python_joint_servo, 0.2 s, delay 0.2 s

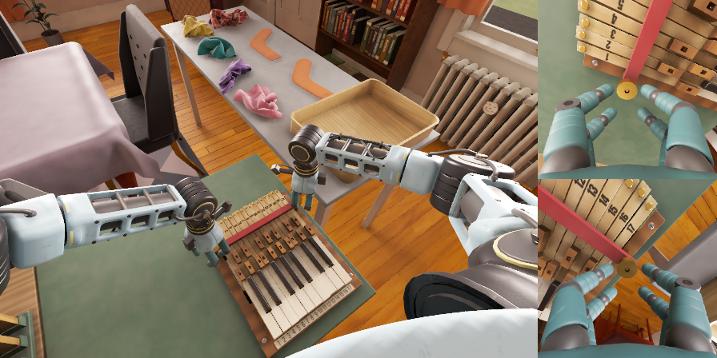R joints 42 49 -63 86 60 -82 74, 464 -300 84, -5 -6 -100, 76 -65 0, 36, tips 18 -26 131, 19 26 130, -19 23 130, -19 -23 130. L joints 81 3 -120 76 -91 63 -76, 424 -2 85, -4 7 -100, -87 -49 0, 34, tips 19 25 131, 19 -26 131, -19 -23 131, -19 23 131. Torso joints 836. Base. Camera 123 -33 729, 56 -25 -79, -41 -91 0
right.servo_j([0.734, 0.853, -1.091, 1.507, 1.040, -1.425, 1.295])
right.gripper.move(0.036)
right.move_thumb(0.018, -0.026, 0.131)
right.move_index(0.019, 0.026, 0.130)
right.move_middle(-0.019, 0.023, 0.130)
right.move_ring(-0.019, -0.023, 0.130)
left.servo_j([1.414, 0.054, -2.101, 1.326, -1.585, 1.091, -1.320])
left.gripper.move(0.034)
left.move_thumb(0.019, 0.025, 0.131)
left.move_index(0.019, -0.026, 0.131)
left.move_middle(-0.019, -0.023, 0.131)
left.move_ring(-0.019, 0.023, 0.131)
torso.move(0.836)
base.move(0.000, 0.000, 0.000)

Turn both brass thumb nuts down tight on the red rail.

right.servo_j([0.793, 0.872, -1.179, 1.508, 1.030, -1.351, 0.565])
right.gripper.move(0.019)
right.move_thumb(0.018, -0.014, 0.131)
right.move_index(0.019, 0.015, 0.131)
right.move_middle(-0.019, 0.014, 0.131)
right.move_ring(-0.019, -0.014, 0.131)
left.servo_j([1.406, 0.056, -2.095, 1.327, -1.545, 1.058, -0.577])
left.gripper.move(0.018)
left.move_thumb(0.018, 0.015, 0.131)
left.move_index(0.019, -0.014, 0.131)
left.move_middle(-0.019, -0.019, 0.131)
left.move_ring(-0.019, 0.019, 0.131)
